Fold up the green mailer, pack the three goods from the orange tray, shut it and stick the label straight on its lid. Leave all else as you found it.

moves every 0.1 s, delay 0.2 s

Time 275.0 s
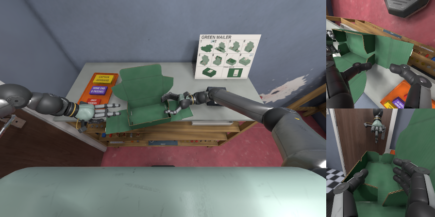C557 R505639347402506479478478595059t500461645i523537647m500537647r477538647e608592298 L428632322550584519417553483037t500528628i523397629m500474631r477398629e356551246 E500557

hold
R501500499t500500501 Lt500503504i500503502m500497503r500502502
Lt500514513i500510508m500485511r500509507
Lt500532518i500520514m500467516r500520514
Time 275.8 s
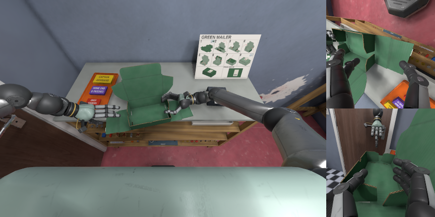C557 R505639347402506479478478595060t500460645i523537647m500537647r477538647e608592298 L428632322550584519417553483107t500561647i523418643m500436648r477418643e356551246 E500557

Rt500502500
Lt500500499i500501500m500499499
R501501499 L501505490501499495500t500496500i500505500m500505500r500505500
R501502499 L501512479502497488500t500493500i500508500m500508500r500508500
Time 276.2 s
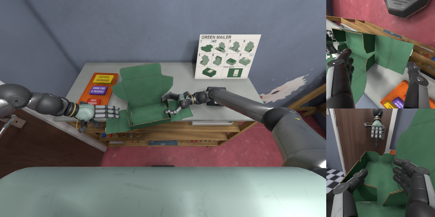C557 R505639347402506479478478595060t500460645i523537647m500537647r477538647e608592298 L428632322550584519417553483126t500575645i523426647m500427647r477426647e356551246 E500557

L500515471504496483500t500491500i500510500m500510500r500510500
R500503498 L500515470504496482500t500489500i500510500m500510500r500510500
R501504499 L500517471504496482500t500491500i500510500m500510500r500510500
L501517472504496482500t500493500i500510500m500510500r500510500
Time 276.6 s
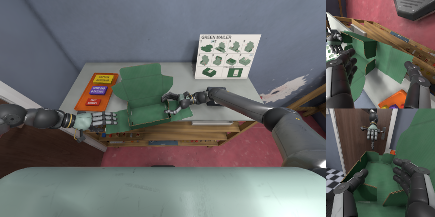C557 R505639347402506479478478595059t500461645i523537647m500537647r477538647e608592298 L429637314564573525429568482112t500566645i523436647m500437647r477436647e356552234 E500557

L501517473504496482500t500494500i500511500m500511500r500511500
R501504499 L500519474504496483500t500494500i500511500m500511500r500511500e499499502
Rt500500499 L498522478503497487500t500493500i500511500m500511500r500511500e497499517
Rt500499499 L497525484502498492500t500492500i500511500m500511500r500511500e496502528
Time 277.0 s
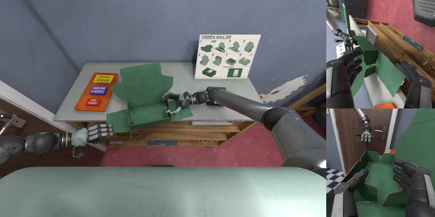C557 R505639348402506479478478595058t500462645i523537647m500537647r477538647e607592299 L429644302579552532451585483090t500558646i523448647m500450647r477448647e357552224 E500557

L496529490501499496500t500491500i500504500m500504500r500504500e497508533
Rt500498500 L496530495t500491500i500504500m500505500r500504500e499513534
L495531498t500490500i500504500r500504500e501517532
L495531499500500500500t500500499i500501500m500501500r500501500e504520528
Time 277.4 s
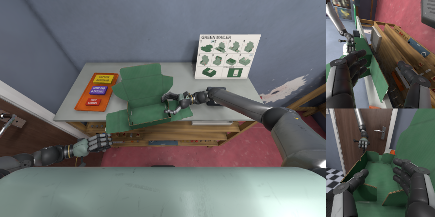C557 R504639348402506479478478595058t500462644i523537647m500537647r477537647e607592299 L427656296583542535461591484072t500550646i523458647m500460647r477458647e356553234 E500557

L495532499t500493499i500506499m500506499r500506499e504523524
Rt500498501 L495532498t500500499i500502500m500501500r500502500e505524519
L495531500t500496500i500501500r500501500
L494531501t500494500i500502500m500501500r500502500
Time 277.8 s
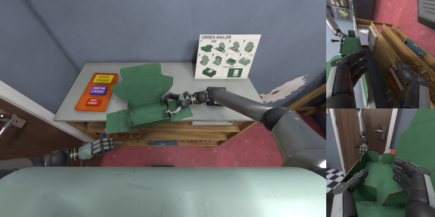C557 R504639348402506479478478595059t500461644i523537647m500537647r477537647e607592299 L425670296584542535461591484062t500544645i523463647m500464647r477463647e357561247 E500557

L493526509t500484498i500507499m500507499r500508499
L492519518t500499500i500499500m500499500r500499500
L493511525t500502500r500497500
L493503530
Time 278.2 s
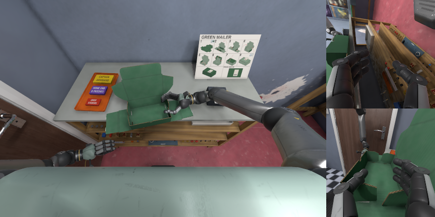C557 R504639348402506479478478595060t500460645i523537647m500537647r477537647e608592299 L422682298584542535462591484050t500535644i523466646m500467646r477467646e360573254 E500557

L493499531
L493498533
L494498532
Rr500499500 L493498531
